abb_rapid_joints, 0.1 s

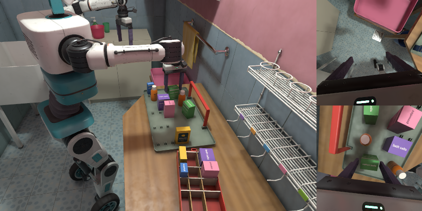R joints 92 34 -109 78 -84 73 155, 540 -217 72, 0 0 -100, -93 37 0, 81. L joints 95 44 -85 85 -87 99 -138, 521 257 226, 0 0 -100, 0 -100 0, 128. Torso joints 387. Base. Camera -160 -888 687, 52 60 -61, 76 -65 2
T_ROB_R: MoveAbsJ [92.5,34.1,-109.3,78.5,-84.2,72.9,154.9], vmax, fine, tool0;
T_ROB_R: g_MoveTo 80.9;
T_ROB_L: MoveAbsJ [95.5,43.6,-85.0,85.1,-86.7,99.0,-138.0], vmax, fine, tool0;
T_ROB_L: g_MoveTo 128.0;
Set_torso [387.2];
Set_base [0.0,0.0,0.0];

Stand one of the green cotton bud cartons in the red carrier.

T_ROB_R: g_MoveTo 58.9;
